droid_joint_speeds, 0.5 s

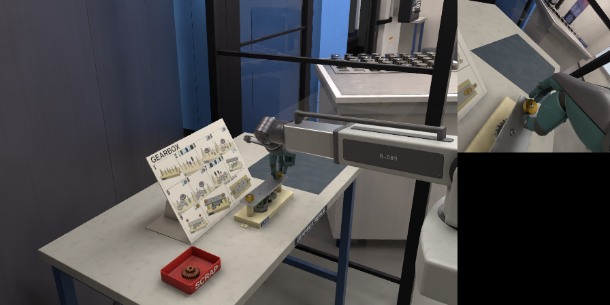R joints 12 84 160 -36 -79 84, 685 -236 99, -1 1 -100, -1 -100 -1, 37, tips 15 21 122, 24 74 123, 7 73 123, -8 30 72, -18 31 66. Torso joints 711. Base. Camera 22 999 778, 54 -75 -39, -82 -57 -3

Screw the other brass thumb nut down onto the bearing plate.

[0.32, -0.02, -0.117, 1.13, 1.01, -2.56, 0.61, 0.000, 0.000, 0.000, 0.000, 0.000, 0.000, 0.000, 0.000, 0.000, 0.001, 0.004, 0.010, 0.000, 0.003, 0.005, 0.000, 0.000, 0.000, 0.000]
